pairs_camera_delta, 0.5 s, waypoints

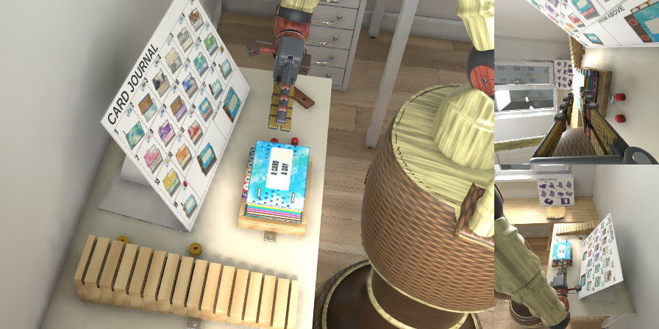R 69 -94 1358, -13 88 -47, -10 46 88, 13. Camera 1876, 5 -64 -77

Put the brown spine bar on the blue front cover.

position x=+15 y=-51 z=+42 rotation rx=+30.3 ry=-40.0 rz=+10.0 grip=+27
